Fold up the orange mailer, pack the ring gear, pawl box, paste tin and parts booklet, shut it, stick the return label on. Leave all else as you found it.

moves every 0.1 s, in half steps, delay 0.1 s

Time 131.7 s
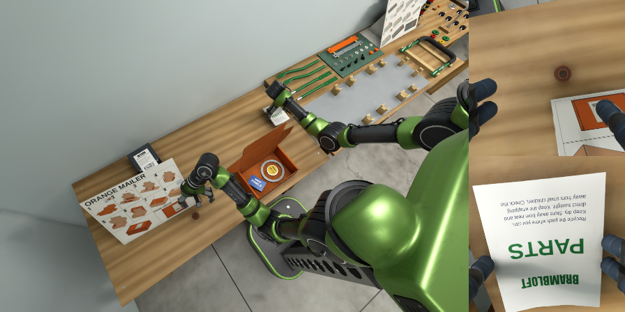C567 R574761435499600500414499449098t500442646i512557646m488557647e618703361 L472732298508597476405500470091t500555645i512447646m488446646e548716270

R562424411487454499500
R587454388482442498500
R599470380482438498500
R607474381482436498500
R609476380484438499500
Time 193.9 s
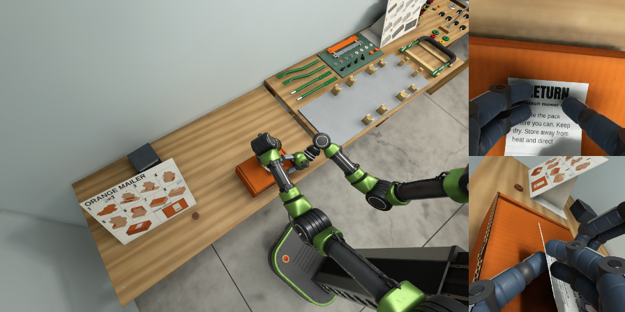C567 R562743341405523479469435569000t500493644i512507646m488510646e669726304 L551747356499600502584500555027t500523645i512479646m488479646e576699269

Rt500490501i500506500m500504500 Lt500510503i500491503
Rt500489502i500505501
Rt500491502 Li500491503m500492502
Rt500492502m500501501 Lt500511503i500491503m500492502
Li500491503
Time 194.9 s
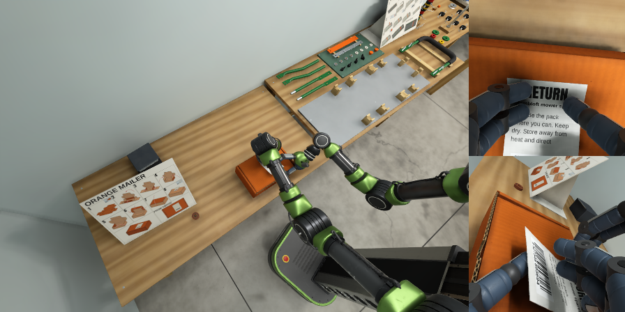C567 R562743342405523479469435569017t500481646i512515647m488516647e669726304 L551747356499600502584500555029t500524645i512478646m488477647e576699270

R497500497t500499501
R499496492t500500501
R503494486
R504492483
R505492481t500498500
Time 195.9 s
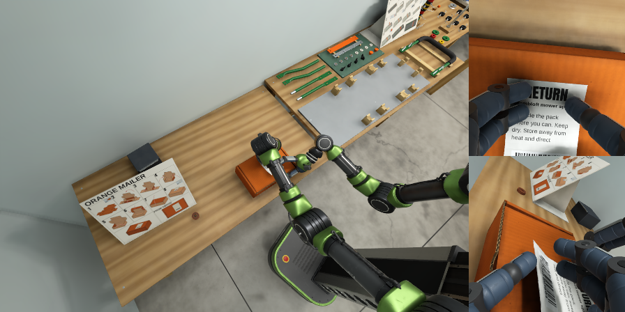C567 R564742338405523479469435569016t500482646i512515647m488516647e672727301 L551747356499600502584500555031t500525646i512478646m488477647e576699270

R540502471
R559502470 Lt500508502
R572502474
R555500483 Lt500507502
R531500492 Li500489503
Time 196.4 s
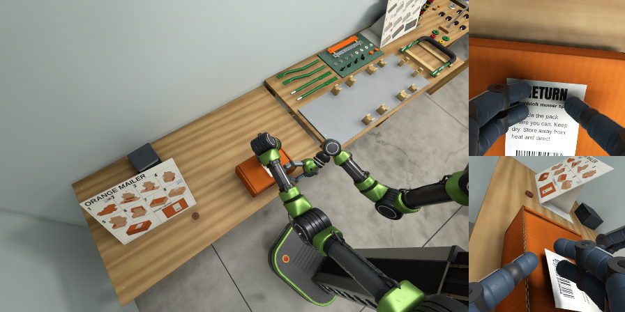C567 R573742332405523479469435569015t500483645i512515647m488516647e679727294 L551747356500600502584499555031t500525646i512477647m488476647e576699270

Lm500495501
Lt500507501i500489502
Lm500496501
hold
R498502501
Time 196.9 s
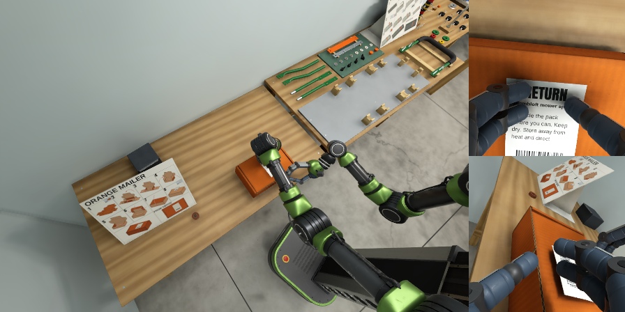C567 R577742331405523479469435569015t500483645i512515647m488516647e681727291 L551747356500600502584499555031t500525646i512477646m488476646e576699270

Lt500503501i500493502m500498501
R497506503 Lt500496499i500502500m500503500
R495506504 Lt500490497i500506498m500507498
Lt500485495i500510497m500511497
Lt500483495i500513497m500513497
hold
Lt500498500i500503501m500504501
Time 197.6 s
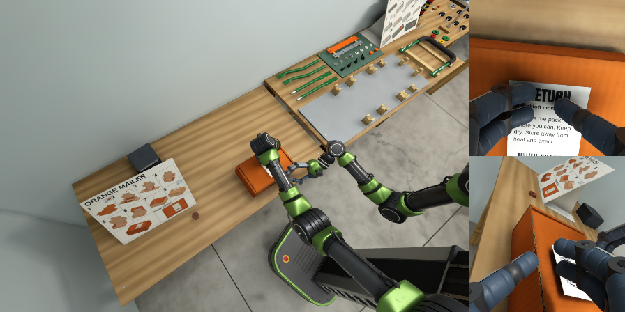C567 R576742331405523479469435570015t500483645i512515647m488516647e681727292 L551748356499600501584500555011t500512641i512484643m488484643e576699270

Lt500505503i500497503m500498503
R504496500 L509520496t500509504i500494504m500495504
R519472504500508500500 L509504495t500511504i500492504m500494504
R535444508500518500500 L513490489t500511504m500493504
R549420509500526500500 L521488472497500497500t500509503i500493503
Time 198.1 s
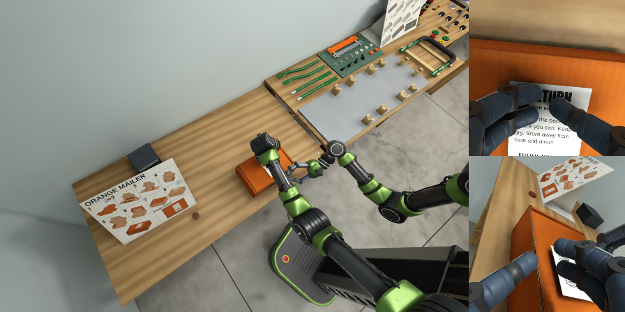C567 R577741331405523479469435570015t500483645i512515647m488516647e682727291 L551748356499600501584500555009t500512641i512487643m488485643e576699270

R554410507500530500500 L531492458497500497500t500506502i500494502m500495502
R555406504500530500500 L530506456497500499500t500504501
R553412503501530502500 L525520465t500504501i500497501m500497500
R537438503 L514522480
R489516498500494500500 L497498503500500500500i500497501m500497500
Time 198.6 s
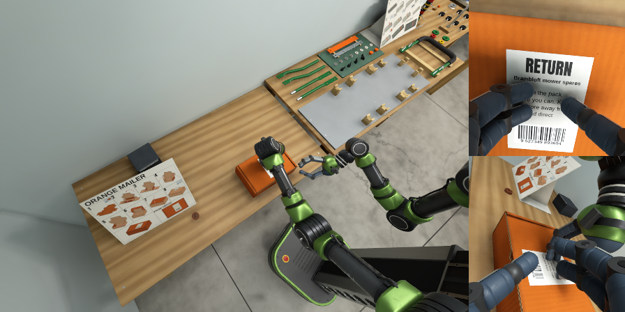C567 R587724334403523499483435574015t500483645i512515647m488516647e688726282 L555747350500600500584500555025t500522645i512480646m488479646e580705264

L494498507t500503501i500496501
hold
Lt500503501
Li500497501
R509492494500502500500 L502502495
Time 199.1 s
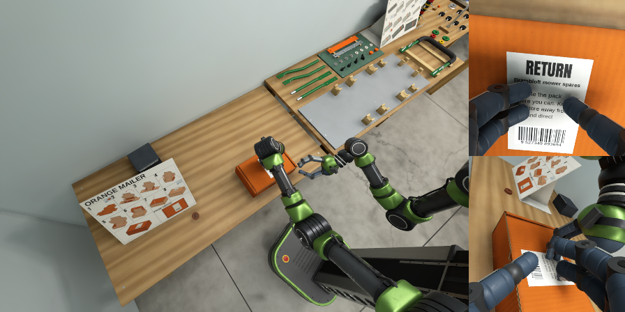C567 R586726334403523496482435574015t500483645i512515647m488516647e687726283 L555747351500600500584500555029t500524645i512478646m488477646e579704265

R520472496500510500500 L507506491t500502501
R529456497501516502500 L511508485
R525462497501514502500 L512496482
L515486479i500499501
R506492498 L516484475
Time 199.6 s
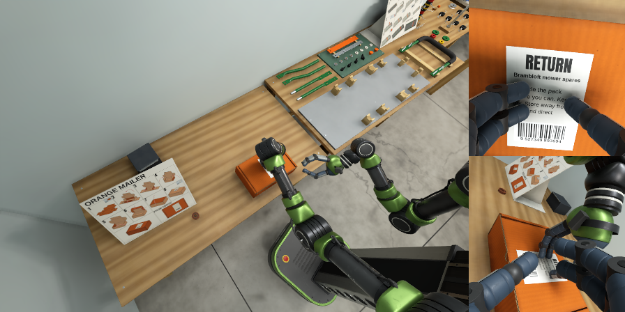C567 R589722334403523501486435575015t500483645i512515647m488516647e689725280 L556747350500600500584500555031t500525646i512476647m488477646e580705263

L517490472t500499500i500501500
L517510472t500498499i500502499
L517524476
L511520485
L507508491
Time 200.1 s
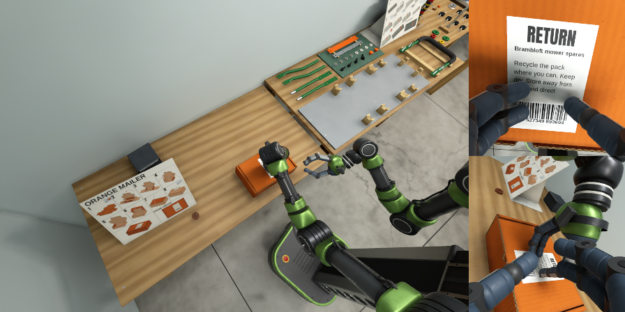C567 R590720334403523503488435575015t500483645i512515647m488516647e690725279 L559747345500600500584500555031t500525646i512476647m488477646e583709259

L505492490
L508482486
L510480481t500501501
L515490477
L516510475
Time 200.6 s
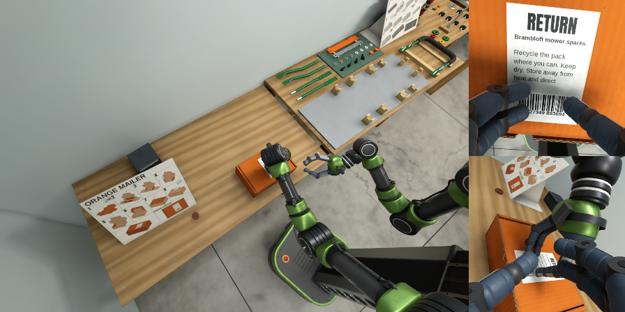C567 R590720334403523503488435575015t500483645i512515647m488516647e690725279 L561746343500600500584500555030t500524645i512477646m488477646e584710258

L513524478
L508522486
hold
hold
hold
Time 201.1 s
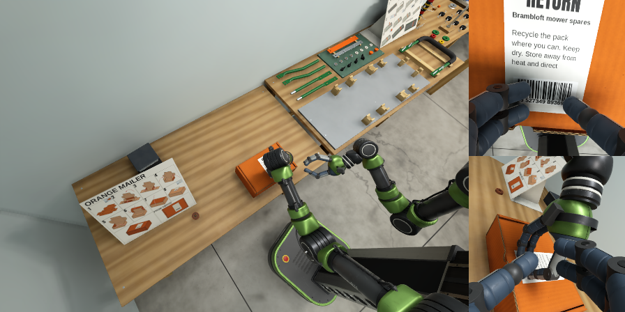C567 R590720334403523503488435575015t500483645i512515647m488516647e690725279 L563748340500600501584500555030t500524646i512477646m488477646e585713254

Lt500501500
R501498497
R503496497
Li500500501
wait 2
L502510495503500503500
L502512495508500505500
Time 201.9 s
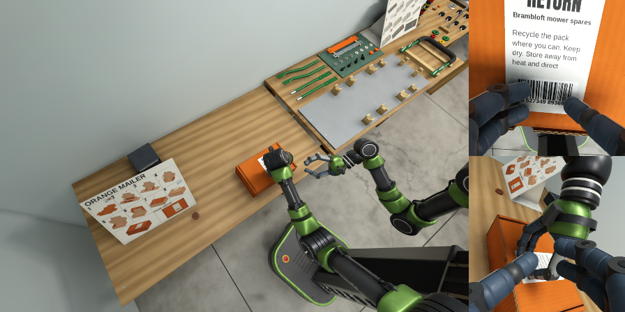C567 R590720334403523503488435575015t500483645i512515647m488516647e690725279 L563748339500600501584500555030t500524645i512477646m488477646e586713254

L502514495512500508500
L500516496512500508500
Lm500500501
L499516498505500502500
hold
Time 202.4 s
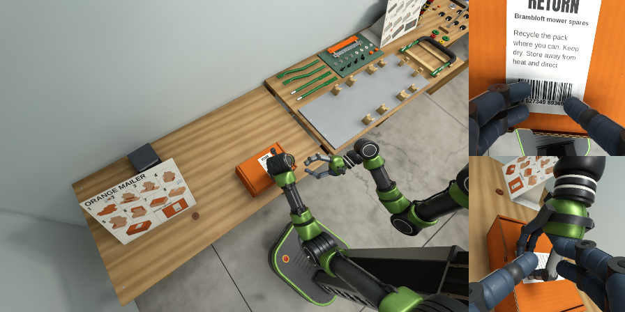C567 R590720333403523503488435575015t500483645i512515647m488516647e690725279 L563748339495600508584500555030t500524645i512477647m488477646e588715251

Lt500500501m500501502
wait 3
L501498497m500500502
L499478496t500504501i500496500m500496502
L489458487500492500500t500514500i500487499m500485501
Rt500496500i500505500m500504500 L477440475501484502500t500512499m500484500
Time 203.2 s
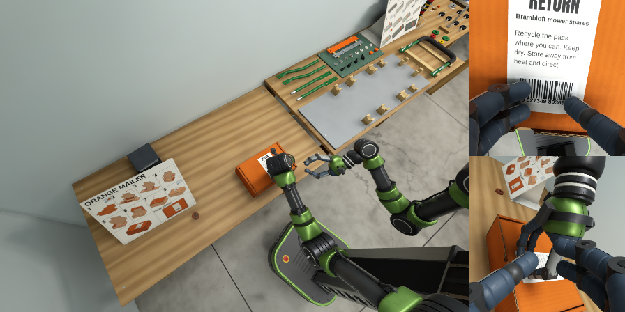C567 R590720334403523503488435575015t500483645i512515647m488516647e690725279 L563747339495600508584500555031t500525646i512476647m488477647e588716250

Rt500488500i500513500m500513500 L464436456501474502500i500492500m500491499
Rt500483500i500517500m500517500 L452440444501468502500m500498499
L443444436500462500500i500499500
L440446435500460500500
L438448434500460500500
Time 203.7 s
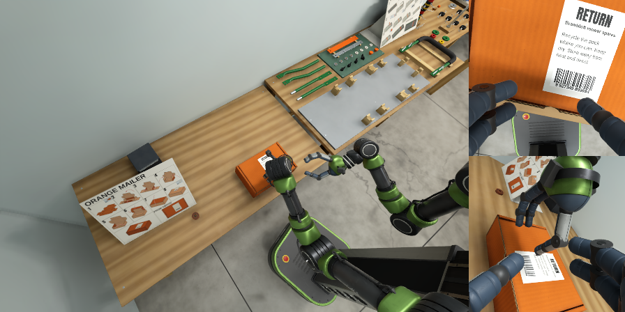C567 R590720333403523503488435575045t500468645i512530647m488530647e690725279 L555735331493599508573500568055t500537645i512465647m488464647e586717247

L440448435500460500500
L440446435500460500500
L444448438498462501500
L461462455498472501500
L479480474
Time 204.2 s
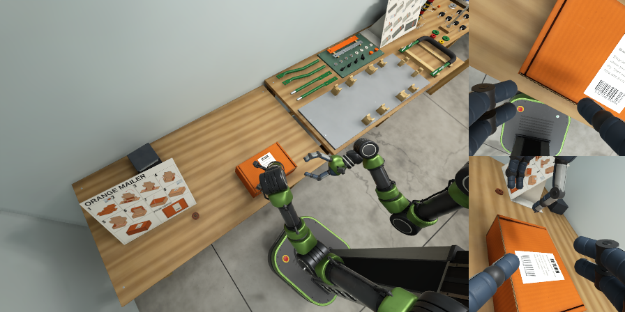C567 R590720334403523503488435575050t500466645i512533647m488533647e690725279 L543725318491599506551500586055t500537645i512465646m488464647e582717243

hold
L499498496
hold
hold
hold
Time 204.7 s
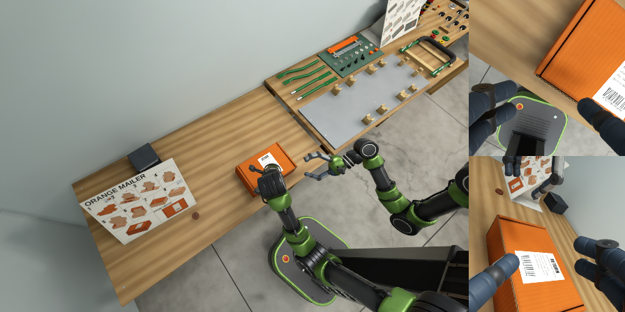C567 R590720334403523503488435575050t500466645i512533647m488533647e690725279 L540722315491599504545500589055t500537645i512465646m488464647e581717243

hold
L502500499
hold
hold
hold
